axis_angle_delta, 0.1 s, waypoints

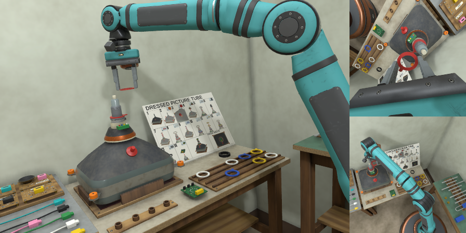R 705 413 370, 0 -1 -100, 46 89 -1, 52. Camera -206 680 433, 88 -43 -20, -45 -89 -10

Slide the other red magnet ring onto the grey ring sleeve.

position: 1.2 3.2 0.0; rotation: 0.68 0.60 0.41 0.2; gripper: 4.4
